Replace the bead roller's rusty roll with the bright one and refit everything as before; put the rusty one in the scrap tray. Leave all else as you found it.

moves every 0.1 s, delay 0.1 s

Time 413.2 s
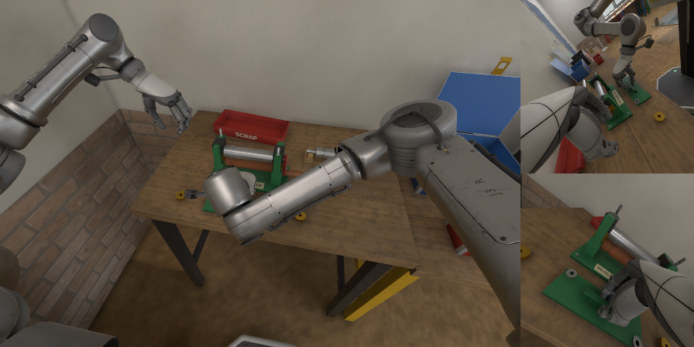C548 R485636347499600503521497598010t516536634i526561636m508561636r489547560e565561325 L438598385500600500402500520041t514478634i524420635m507420635r489420632e379569317 E509547

R501494499t500498499i500503499m499503499 L548495491500501500500e518503514
R501485499500498500500t499495500i500508499m499507500r500498503 L548496492
R501475499500494500500t499497501i500506500m499505501r500499505e506479502 L545499492
R502468500500485500500t499496501i500506500m500505501r500499506 L533507493
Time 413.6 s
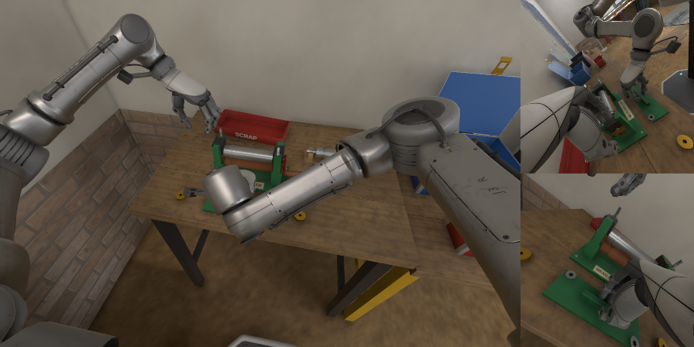C548 R484633347499600503520497598015t516534633i526565635m507565635r489546561e566559325 L458596382500600500402500521041t514478634i524420635m507420635r489420632e386570323 E509547

R503464502500477500500t499495500i500506500m500506500r500499506 L519515496
R505463504500473499500t499492500i500508500m500509500r500499505 L509522497
R508465506499472499500t499491500i500509500m500510500r500499504e534468493 L503525498
R511467508499472500500t499494500m500506500e537469490 L501520499
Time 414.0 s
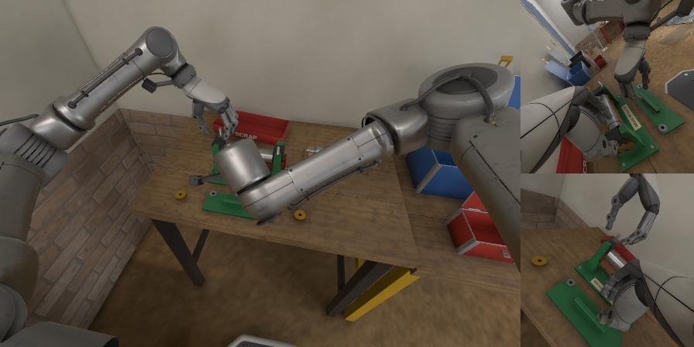C548 R485618348499600503490497599030t515527634i526574635m507573635r489544569e575545324 L468602380500600499402500521041t514478634i524420635m507420635r489420632e390574325 E509547

R514469511499473500500e537472488 L500513499t500498500i500502500m500502500r500503500
R518472514499473500500e536472485 L501507498t501495500i500505500m500506500r500506500
R520475517499472500500 Lt501492500i500508500m500509500r500509500
R522479519499472500500 L500500499t502490500i500510500m500505500r500506500
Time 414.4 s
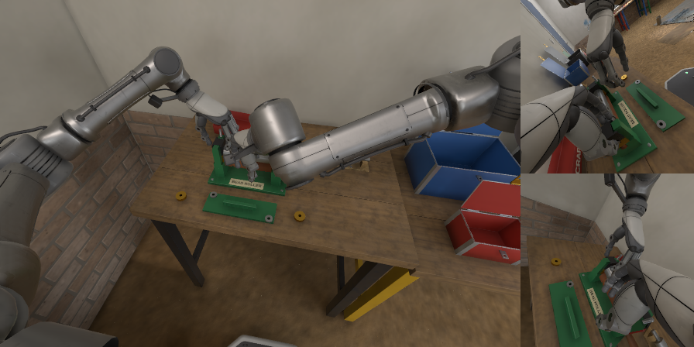C548 R491606353500600502450499587042t514522634i526580635m507579635r489544571e590533319 L468610380500600500402500521037t514476634i524422635m507423636r489422632e390578324 E509547

R524482520499473500500 Lt501497500i500505500m500505500r500506500
R525486521499473500500 Lt500501500i500501500m500501500r500505500
R525489522500474500500 Lt500493498i500504499m500503499r500502499
R524492523500476500500e502493497 Lt501484496i499508498m500504498r500503499
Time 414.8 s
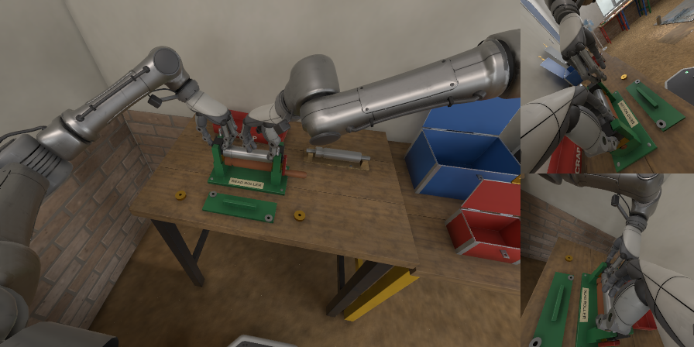C548 R499599360500600500422500563042t514522634i526580635m507579635r489544571e598519313 L468609380500600500402500521027t515471634i525429636m507428636r489429632e390578324 E509547

R523494522500477500500e508521503 Lt502480494i499510497m500505498
R521501516500478500500e508535507 Lt501481495r500503499
R517507512500481500500e503535508 Lt501481495i499512497m500507498
R510517507500488500500e498529508 Lt501481495
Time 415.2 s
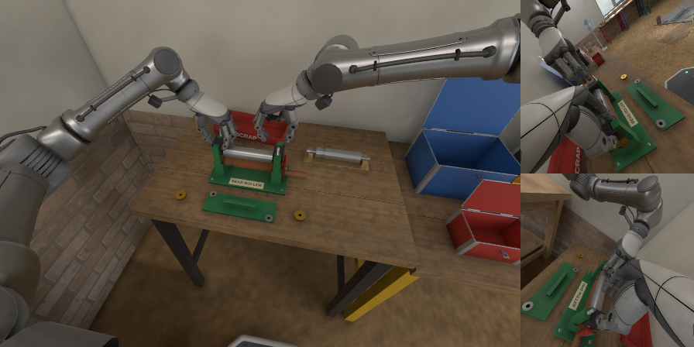C548 R510597371500600500404500528042t514522634i526580635m507579635r489544571e601523312 L468610380500600500402500521024t515470634i525429635m507429635r489430632e390578324 E509547

R504526501e496522507 Lt501481494i499511497
R502526498500499499500 Lt502480494
R501520498t500502500 Lt502480494
R500511499t501505500i500496500m500496500 Lt501481494
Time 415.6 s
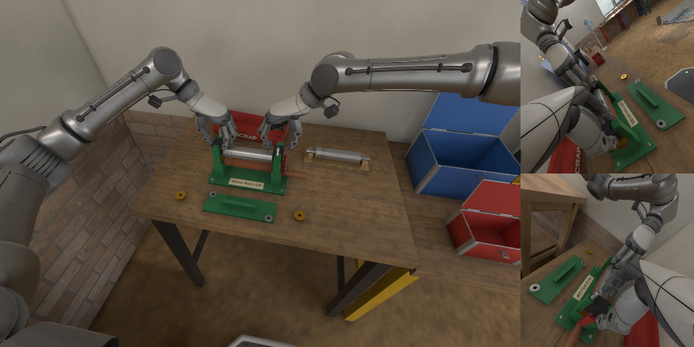C548 R513606373500600500402500517042t514522634i526580635m507579635r489544571e601533314 L468610380500600500402500521024t515470634i525430636m507430635r489430631e390578323 E509547

R501504499t501508500i500493500m500492500 Lt501481494
Rt502510500i500490500m500490500 Lt501480494
Rt501504500i500495500m500495500 Lt501481494
Rm500501500 Lt501480494
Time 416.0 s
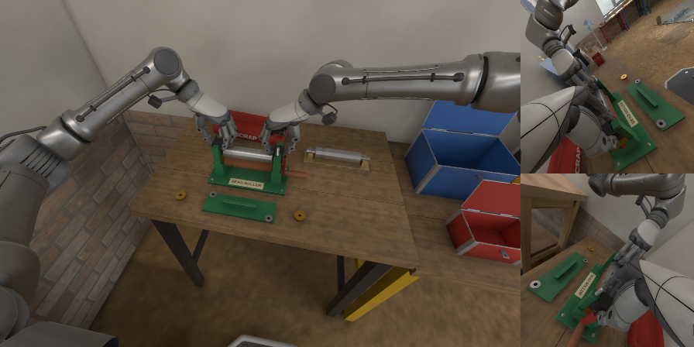C548 R513610373500600500402500517028t515529634i526573635m507573635r489544571e601535315 L468610380500600500402500521024t515470634i525430636m507430635r489430631e390578324 E509547

Rt500505498i499498499m500497498 Lt501481494
Rt501513496i499494498m500493497r500500497 Lt501481494
Rt502519494i498490497m499490496 Lt501481494
Rt501518495r500500497 Lt501480494
Rt501518495r500500497 Lt501480494
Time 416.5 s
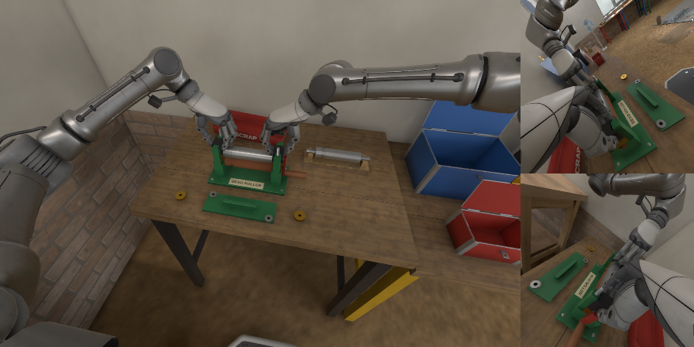C548 R513610373500600500402500518024t515531633i525572635m507571635r489544568e601535315 L468610380500600500402500521024t515470634i525430636m507430635r489430631e390578323 E509547

Rt501517495m500491497r500500497 Lt501481494
R500490499t501517495r500500497 L501491498t501481494
R500478499t501517495r500501497 L501479498t501481494
R501469498t501517495r500501497e499485498 L501469499t501480494
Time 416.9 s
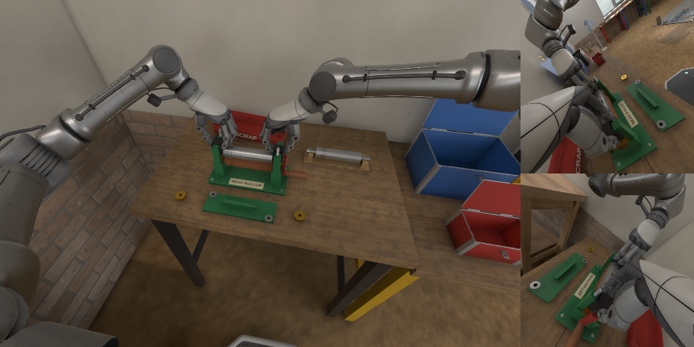C548 R513607373500600500402500517024t515531634i525572635m507571635r489544565e601534314 L468608380500600500402500521024t515470634i525430636m507430635r489430631e390578323 E509547

R501464498t501517495r500501497 L501465499t501480494
R500464498t500517495 L500464498t501481494m499506498
R501465498t500517495r500501498 L500465498t501481494
R512471492t500517495 L487474498t501481494
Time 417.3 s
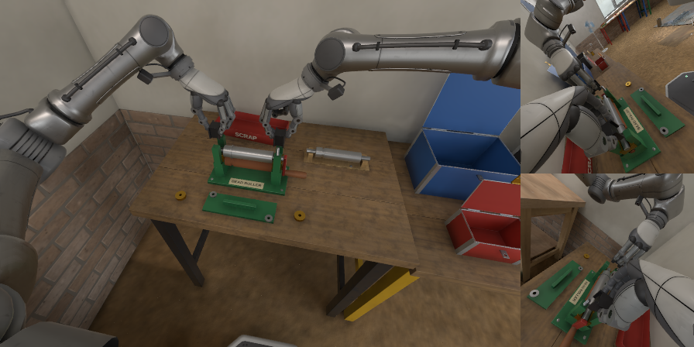C548 R513595373500600500402500517024t515531634i525572635m507571635r489545561e601527313 L468595380500600500402500521024t515470634i525430636m507430635r489430631e390571326 E509547

R527478482t500517495r499501499e523489484 L468484496t501481494
R538490474t500517495e533492477 L458501494t501481494
R544500470t500517495e537498473 L457517494t501481494
R544512470t500517495e536505473 L465533496t501481494
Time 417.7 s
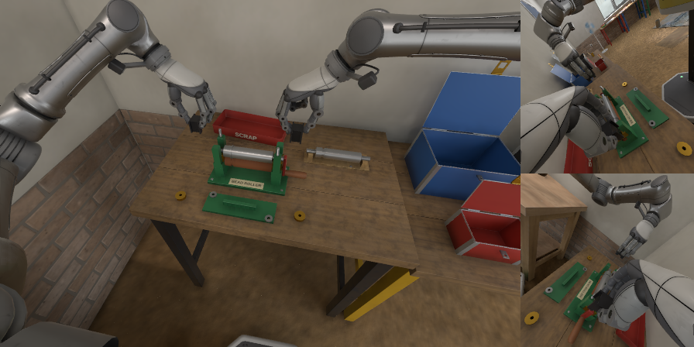C548 R525586365500600501402500518024t515531634i525572635m507571635r488546560e611521306 L454591379500600500402501521024t515470634i525430636m506430635r489430631e383567322 E509547

R542523473t500517495e533512475 L474542497t501481494
R536534477t500517495e526517481 L483548498t501481494
R530542481t500517495e520520486 L489550498t501481494
R522547485t500517495e513523493 L493550498t501481494
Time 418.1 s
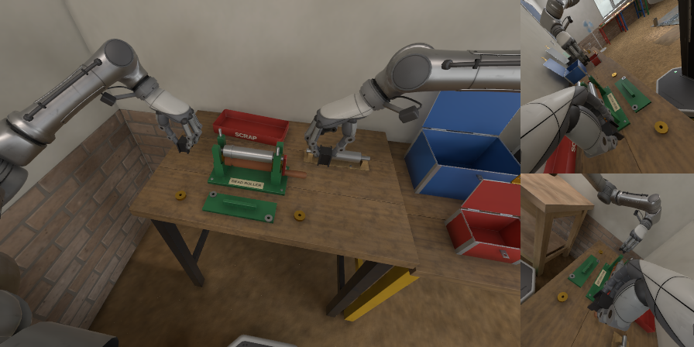C548 R541598355500600500402500518024t515531634i525572635m507571635r488546560e626525294 L443610378500600499402501521024t515470634i525430636m506430635r489430631e376574314 E509547

R515550488t499517495e507525499 L496549498t501481494
R510551492t499517495e502527504 L499540498t501481494
R506551495t499517495e499529507 L500530498t501481494i499511496
R503544496t499517495e497524507 L501519499t501481494
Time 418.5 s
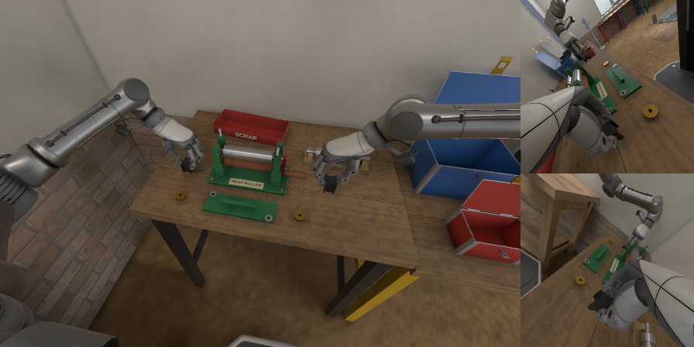C548 R547620351500600500402500518024t515531634i525572635m507571635r488546560e630535292 L442630378500600499402501521024t515470634i525430636m506430635r489430631e377584310 E509547

R501533497t499517495 L500511498t501481495
R501521498t499517495 L500504498t501480495
R501511499t499517495 Lt501480495
R500505499t499517495i500491498 Lt501480494
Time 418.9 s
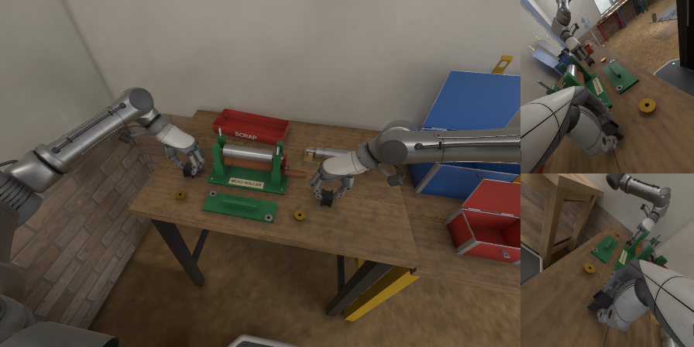C548 R548633351500600500402500517024t515531634i525572635m507571635r488546560e629543294 L441634378500600500402500521024t515470634i525430635m506430635r489430631e378587309 E509547

Rt499517495 Lt501480494
Rt499517495 Lt501480494
Rt499518495 Lt501481494
R500500498t499516496i499492498m499492498 L501500499t501482495i499510497r500502500
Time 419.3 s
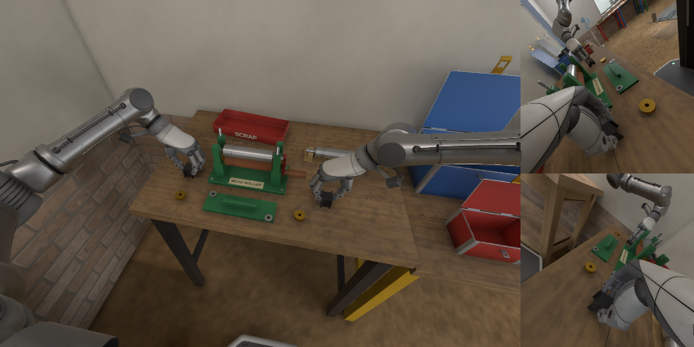C548 R548634351500600500402500518024t515531634i526571635m507571635r488546560e629544294 L441634378500600500402500521024t515470634i525430635m506430635r489430631e378587310 E509547

Rt499507498i499497499m500496499 L500499499t500492498i499505499m500502499r500501500
R500499499t500500499i500501500m501500500 L500498499t500501500i500499500m500499500r500500499
Rt500499500m500501500 Lr500499500
R500498499i500501500 L501497499i500499500m500499500r500499500
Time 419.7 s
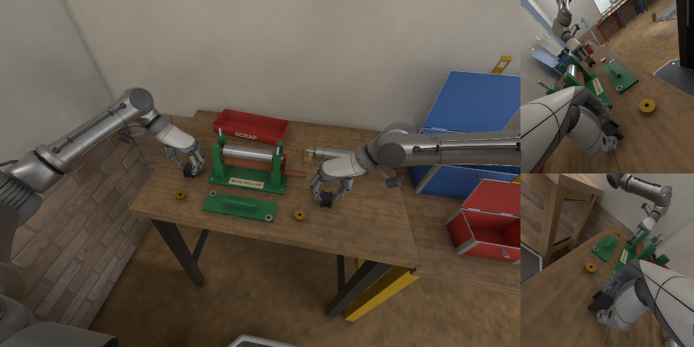C548 R548634351500600500402500518027t515529634i526572635m507572635r488546560e629544294 L441634378500600500402500521027t515471634i525429635m506429636r489429631e378587310 E509547

Rt500500501i500501500m500501500 Lt500501500m500499500r500499500
R501497499t500499500i500502500m500502500 L500497499t500501500i500498500m500498500r500498500
R501490499t499495500i500505500m500506500r500499502 L500488499500499500500t499505500i500495500m500494500r500493500
R500480499t499494500i500506500m500506500r500499505 L501475499500496500500t500501500i500499500m500499500r500498500
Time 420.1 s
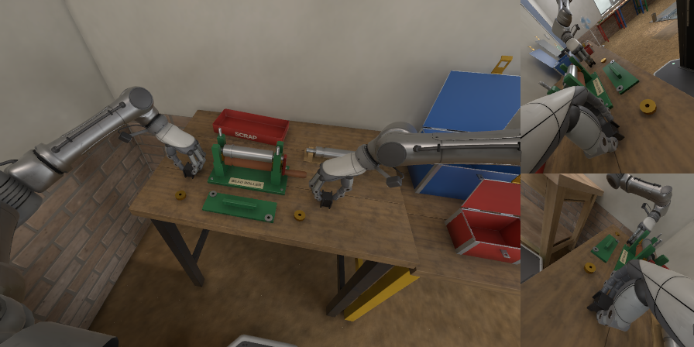C548 R548633351500600500402500517030t515528634i526574635m507574635r488546560e629543294 L441633378500600500402500521030t515473634i525427635m506427636r489427631e378586310 E509547

R500469499t499495500r501497507 L504463499500487500500t500502500i500497500m500497500r500497500e491482499
R502461500r501498507 L506455498500478500500t499504500i500495500m500496500r500495500
R504455503500501500500i499501500r501499506e502478494 L512453498500473500500t499506500i500492500m500493500r500492500
R507456506t500499500r500500504e501481495 L519456498500471500500r500494500
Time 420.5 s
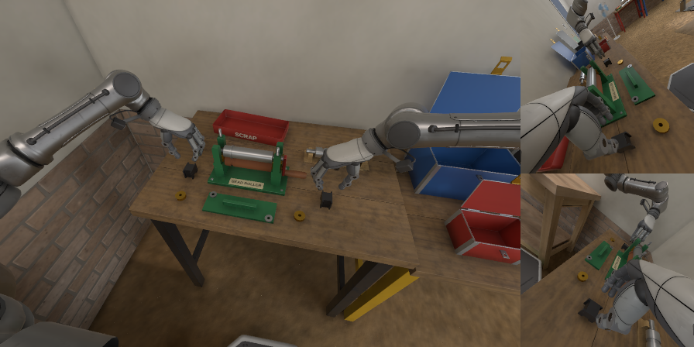C548 R548620351500600500402500518041t514523634i526579635m507579635r489543568e631537292 L443617378500600500400500497039t514477634i525422635m506422636r489421631e373580308 E509547

R513460512e501487496 L528461499500471500500
R518468518e500492498 L535466499500471499500
R519479519500501500500e498496501 L541474498500471499500t500501500
R515489515 L545480497500471500500
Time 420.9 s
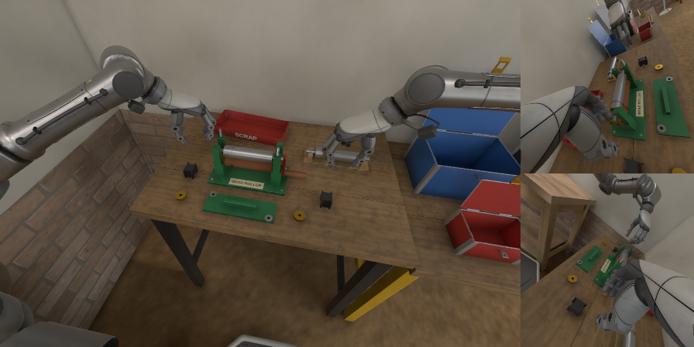C548 R554604358500600500402500519041t514522634i525580635m507579635r489543571e632531289 L456601378500600500411500455047t513480634i525417635m506418636r489417631e372574309 E509547

R509496508 L547486497500471500500e532512527
R504499502 L548490498501471500500
R501499500500500500500 L549494497501471500500
R500499499 L549497497500471500500
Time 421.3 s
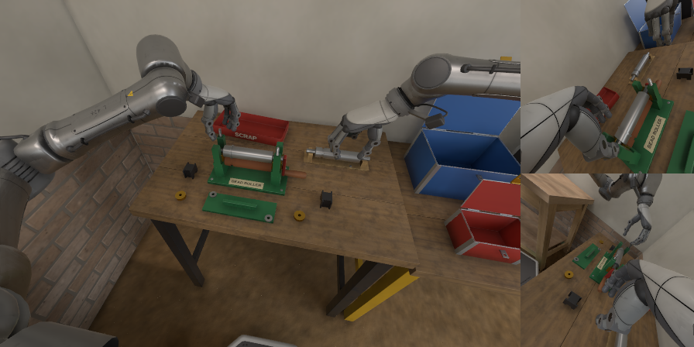C548 R557602361500600500402500519041t514522634i525580635m507579635r489543571e631530289 L476596377499600500438499421047t513481634i525417635m506418636r489417631e384577320 E509547

L546503498500472500500
L542509498500474500500
L527519497500482500500
L510530498
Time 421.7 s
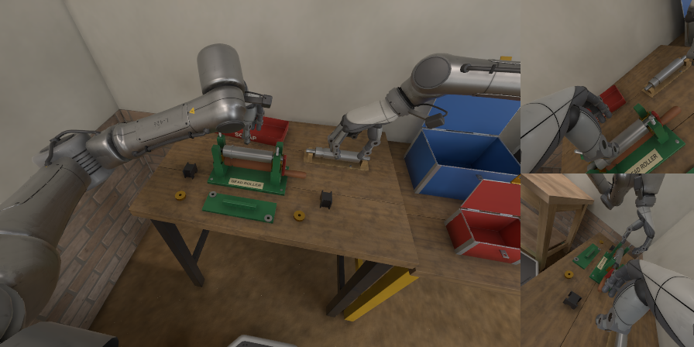C548 R557602361500600500402500519041t514522634i525580635m507579635r489543571e631530289 L495598377500600499474499404047t513481634i525417635m506418636r489417631e406582332 E509547

L500536498
L498536499501500500500
L499530499
L500522499t500499500i500501500m500501500r500501500
